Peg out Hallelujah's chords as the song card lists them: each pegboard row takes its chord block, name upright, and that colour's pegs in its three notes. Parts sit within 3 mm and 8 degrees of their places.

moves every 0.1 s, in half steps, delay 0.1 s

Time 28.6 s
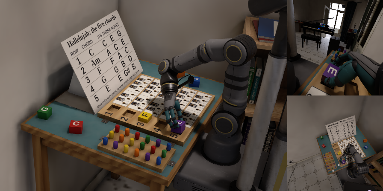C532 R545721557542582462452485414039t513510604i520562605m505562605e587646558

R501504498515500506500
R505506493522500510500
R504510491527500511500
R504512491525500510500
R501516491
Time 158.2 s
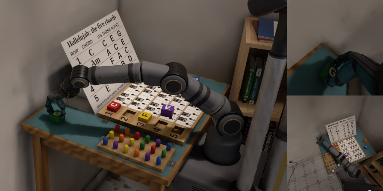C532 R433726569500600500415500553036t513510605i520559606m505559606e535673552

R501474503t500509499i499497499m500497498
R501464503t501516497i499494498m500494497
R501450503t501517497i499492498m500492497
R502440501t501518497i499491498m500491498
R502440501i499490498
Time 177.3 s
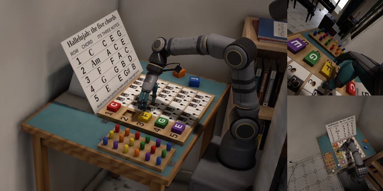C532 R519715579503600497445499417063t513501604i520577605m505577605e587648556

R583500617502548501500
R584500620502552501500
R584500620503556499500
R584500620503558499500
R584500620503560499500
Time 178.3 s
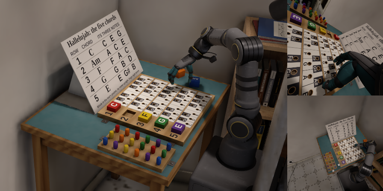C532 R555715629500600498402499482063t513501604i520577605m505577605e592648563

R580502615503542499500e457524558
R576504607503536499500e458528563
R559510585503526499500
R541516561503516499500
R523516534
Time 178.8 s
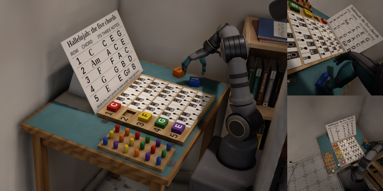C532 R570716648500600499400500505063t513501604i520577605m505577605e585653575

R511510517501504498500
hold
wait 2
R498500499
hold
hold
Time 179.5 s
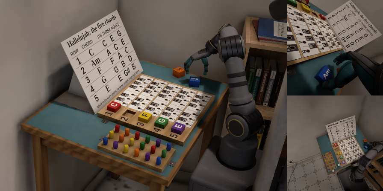C532 R571717650500600500400500507063t513501604i520577605m505577605e585654577

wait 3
R501518503500502500500
R501534503500504500500t500504500i500496500m500497500
R501546503t500506500i500494500m500495500
R500546500m500495500
R500536500t500506500i500494500m500495500
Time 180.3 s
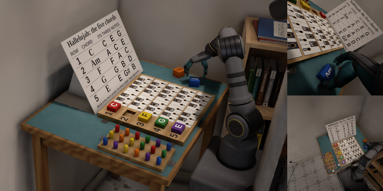C532 R571722651500600500400500509055t513505604i520573605m505573605e584655578

R498522499t500505500i500495500m500495500
Rt500505500i500495500m500495500
R499504502t500505500i500495500m500495500
Ri500495500m500495500
Rt499500500i500498500m500496500
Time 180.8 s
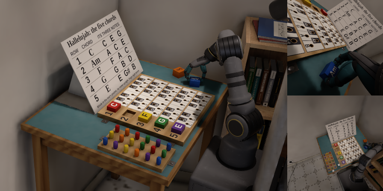C532 R571726651500600500400500509042t513511604i520566605m505566605e583655579

R500500500t500503500m500499500
Rt500510499i500497500m500498500
R500494500t501517497i499494499m500495498
R500486500t501517497i499493499m500494498
R498468499t501517497i499490499m500491498
R492452497499502502500
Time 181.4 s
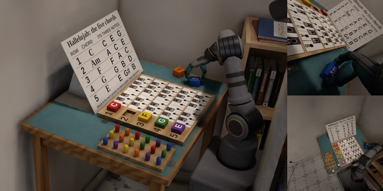C532 R571725651500600500400500509039t513514604i520565605m505566605e584655578

R470440483499512502500
R443436467498524503500
R411448449498540503500
R395468438497554505500
R385486431497564505500
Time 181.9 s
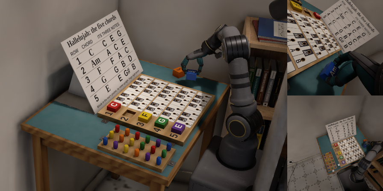C532 R562714645499600499403499523039t513513604i520565606m506565605e590648565

R385496431497572508500
R389498432499574509500
R395496434501574510500
R404494435502572511500
R410494436502570511500
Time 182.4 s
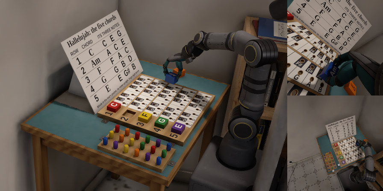C532 R541714633496600498422498563039t513513604i520565606m506565605e604646555

R417496433502568511500
R421498431502568508500
R425500424503570507500
R425498417504574508500
R429496408506578509500
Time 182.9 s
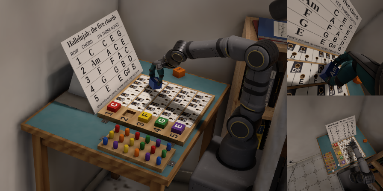C532 R523714618491600503465494593039t513513604i520565606m506565605e600646551

R431496397508578510500
R435498388509578508500
R439498378507576507500
R444502374507570504500
R447510377505562503500t502517497m499492498
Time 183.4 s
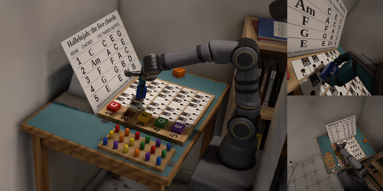C532 R510713599490599513513488598039t513513604i520565606m506565605e588647554

R456520392503548502500
R468532424502530501500
R482532455500516500500
R493524481
R497512493
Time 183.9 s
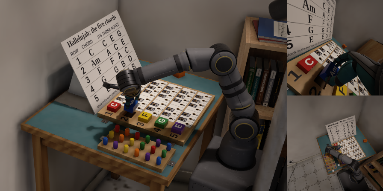C532 R502717579493598519543486589039t513513604i520565606m505565605e571653553

hold
hold
R501500503
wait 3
R498502503502500501500
R497504505503500502500
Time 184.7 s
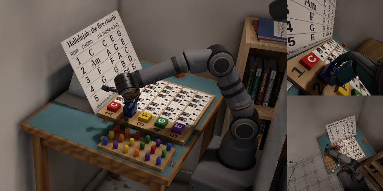C532 R501719578493598518544486589039t513513604i520565606m505565605e570654553

R497506505
R497506505503500502500
R498508503
R500508500
R503508495
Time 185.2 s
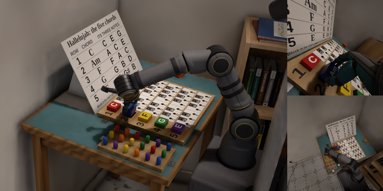C532 R501720579492598520544485589039t513513604i520565606m505565605e569654553

R505504492
R503502492496500499500
R502502497491500496500
R498504503483500493500
R497508508475500491500
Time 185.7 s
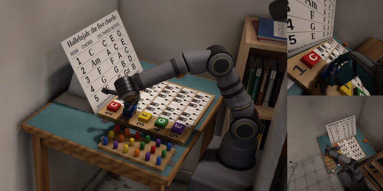C532 R501721578492598519544486589039t513513604i520565606m505565605e569654553

R495512511473500490500
R495516511475500491500t500516497i499490498
R496516509483500493500
R498514506489500498500
hold
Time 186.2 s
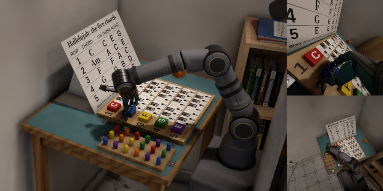C532 R500724579498600503544498590039t513514604i520565606m505565605e567655556

R501504503
hold
hold
Rt500512498i500493499m500494499
R502498501t500504500i500498500m500498500
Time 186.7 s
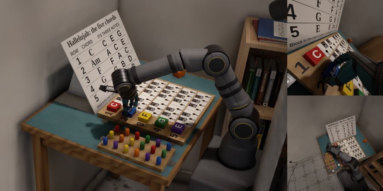C532 R500725579498600501544500590039t513513604i520565605m505565605e567656556

R500496500t500499500i500501500m500501500
R500492500t500499500i500501500m500501500
R497476501500498500500t500499500i500502500m500502500
R492458497500494500500t500501500i499500500m500500499
R475452491500472500500t500501500i500499500m500499500
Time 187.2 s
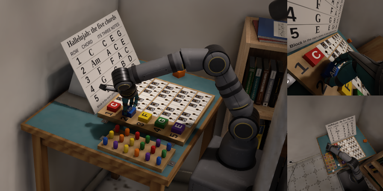C532 R500722579498600501543500590043t513511604i520567606m505567605e568655556

R456458483500448500500i500499500
R445472478500430500500
R443482477500422500500
R445490478500420500500
R449494479500418500500
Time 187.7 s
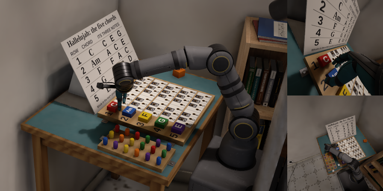C532 R491716576499600500506500600042t513512604i520566606m505566605e570654555

R453496481500418500500
R454496482500418500500
R454498482500418500500
R454498482500418500500
R456498483500418500500
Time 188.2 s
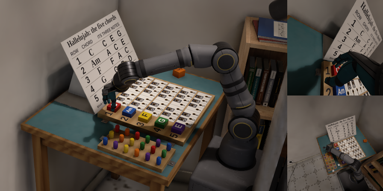C532 R481715572499600500450500587042t513512604i520566606m505566605e573652556

R456498483499418502500
R456498483499418502500
R454498482499418502500e492510538
R453498481500418500500e483518548
R450498481499420502500
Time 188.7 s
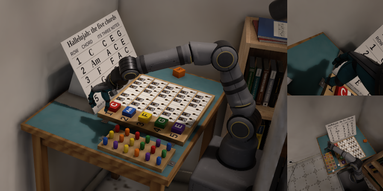C532 R472715568500600500411500546042t513512604i520566606m505566605e574652560

R447498479499420502500
R442498479499420502500
R442496479499428502500
R446498481499440502500
R463498487499460502500
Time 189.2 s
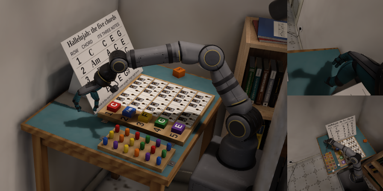C532 R461715563500600500400500493042t513512604i520566606m505566605e566660571

hold
R494500498500492500500
hold
hold
R500498500
hold
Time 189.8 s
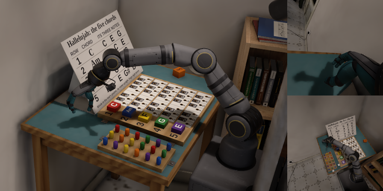C532 R457715562500600500402500480042t513512604i520566606m505566605e561666575

B496500500
B483500499
B468500499
B458500498
B460500498
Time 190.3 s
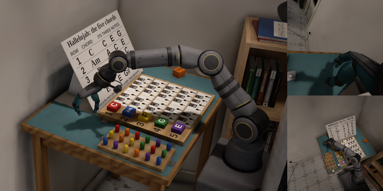C532 R465715558500600500402500480041t513512604i520566606m505566605e567666572

B471500499
B485500500
B486498500
B475494500
B464491500
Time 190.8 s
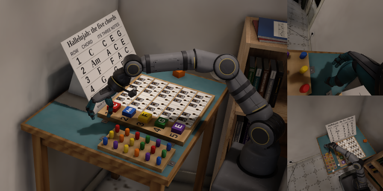C532 R476716554500600500402500480041t513512604i520566606m505566605e579666566

R507494500 B463491500
B472494500
hold
hold
hold
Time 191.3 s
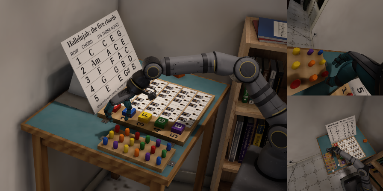C532 R491714551500600500402500480041t513512604i520566606m505566605e594666563

hold
hold
hold
R502516501500498500500t500501500i500499500m500499500
R502530501t500505500i500495500m500495500
R502532501
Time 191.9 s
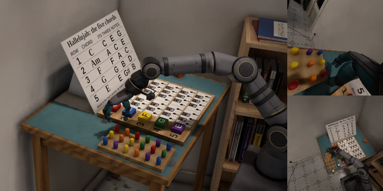C532 R490716551500600500402500480041t513512604i520566606m505565605e594666563

R502524501500498500500t500505500i500495500m500495500
R502520501t499504500i500496500m500496500
R502522501t499506500i500494500m500495500
R502524501t500511500i500492500m500490500
R501522503t500510500i500494500m500495500
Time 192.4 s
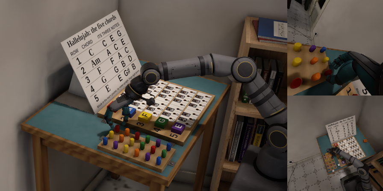C532 R491721551500600500402500479027t513519605i520559606m505559605e594667564

R501516503t500504500i500494500m500495500
Rt500502500i500497500m500499500
Rt500503499i500497499m500497499
Rt501508497i500495498m500495498
Rt501511497i499495498m500494498
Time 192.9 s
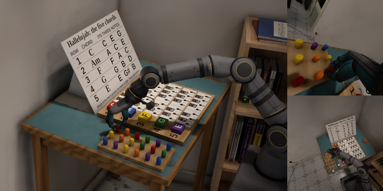C532 R491724551500600500402500479011t513527604i520551605m505551605e593667564

R500496500t501508498
R500490500
R500482500
R501462503t500508497
R501444513500502500500
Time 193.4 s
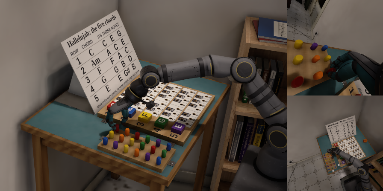C532 R491723551500600500402500479009t513528604i519550605m505550605e593667564

R504438545500512500500t500509497
R507444581500524500500
R511462615500538500500
R513480635500548500500
R514492643500554500500
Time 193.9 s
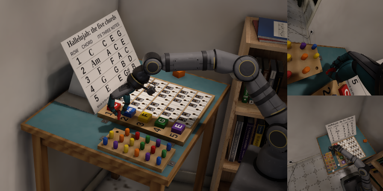C532 R492713561500600500401500489009t513528604i519550605m505550605e596665564

R513498645500554500500
R512510639500550500500
R510524624500542500500
R508536591500528500500
R504542553
